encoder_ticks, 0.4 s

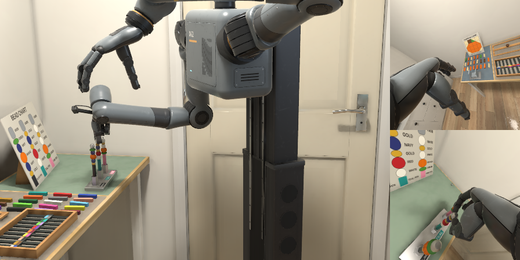R joints -13 10 1 113 -31 -106 94, 358 -448 152, 2 -7 -100, -25 -97 6, 4, tips 16 31 108, 25 58 109, 6 45 63, -14 43 56. L joints 76 117 -63 128 -87 56 -143, 466 273 470, 6 -1 -100, -100 0 -6, 96, tips 17 13 122, 29 -106 123, 6 -107 125, -18 -107 121. Torso joints 804. Base. Camera 723 1416 639, -36 -90 -23, -93 38 -2
1905,2158,2064,3335,1694,847,3122,4,16,31,108,25,58,109,6,45,63,-14,43,56,2918,3384,1328,3500,1056,2685,421,96,17,13,122,29,-106,123,6,-107,125,-18,-107,121,804,0,0,2048

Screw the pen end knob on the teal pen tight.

1912,2157,2063,3327,1691,839,3123,8,16,28,108,25,61,109,6,45,63,-13,43,56,2917,3384,1328,3499,1057,2685,420,96,17,13,122,29,-106,123,6,-107,125,-18,-107,121,804,0,0,2048
